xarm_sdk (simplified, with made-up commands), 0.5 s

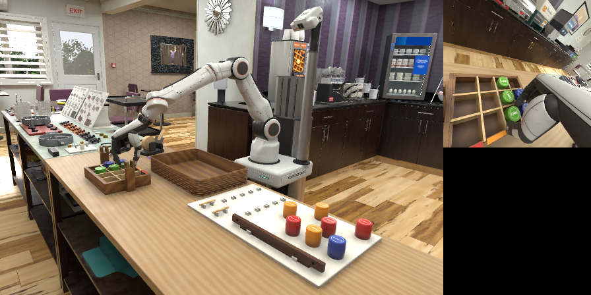R 734 -228 847, 0 -1 -100, 66 -75 1, 26, tips 21 34 176, 22 98 178, 9 64 89, -14 61 80, -31 59 72. Base. Camera 1314 938 1248, -68 -69 -25, -72 70 3
arm.set_servo_cartesian([734.0, -227.7, 847.4, 179.6, 0.1, 41.5])
arm.set_gripper_position(162)
arm.move_thumb(21.1, 33.8, 176.3)
arm.move_index(21.6, 98.2, 178.0)
arm.move_middle(9.4, 63.9, 89.1)
arm.move_ring(-14.5, 61.0, 79.6)
arm.move_little(-31.3, 59.2, 72.5)
base.move(0.0, 0.0, 0.0)

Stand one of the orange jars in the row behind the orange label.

arm.set_servo_cartesian([733.7, -226.7, 864.7, 179.6, 0.2, 41.4])
arm.set_gripper_position(182)
arm.move_thumb(21.2, 32.5, 176.3)
arm.move_index(21.6, 101.1, 178.0)
arm.move_middle(9.4, 63.9, 89.5)
arm.move_ring(-14.6, 61.0, 79.6)
arm.move_little(-31.4, 59.2, 72.4)
base.move(0.1, -0.1, 0.0)
